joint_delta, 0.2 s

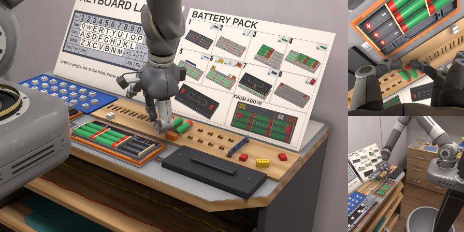R joints 16 48 24 111 -32 21 -37, 592 76 49, 12 16 -98, 56 80 20, 15, tips 0 -21 158, 30 123 159, 0 18 160, -30 123 159. Torso joints 829. Base. Camera -289 -550 589, 76 49 -43, 55 -83 2

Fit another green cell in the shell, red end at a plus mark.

R597573600406410626284501t500500500i500502498m500499500r500502498 B500500500
